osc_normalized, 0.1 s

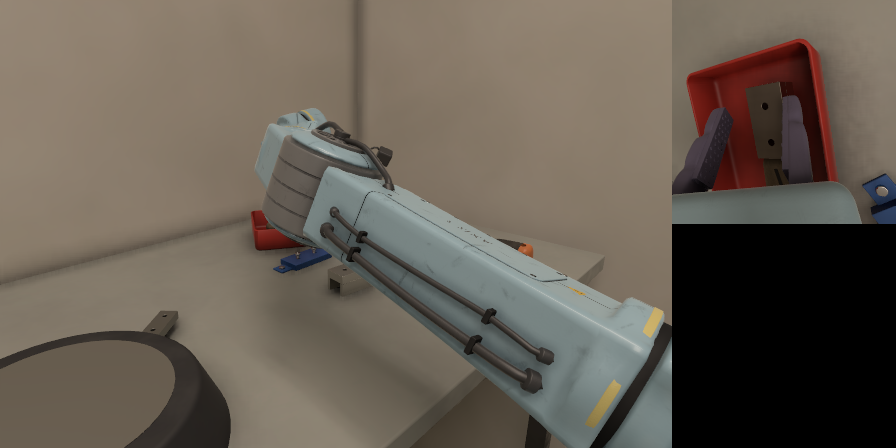R 685 -339 52, -15 -63 -77, -82 51 -26, 44. Camera 140 272 293, 68 -67 -31, -70 -71 -1

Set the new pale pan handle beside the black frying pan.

[-0.012, 0.009, 0.058, 0.040, 0.044, 0.059, -0.60]
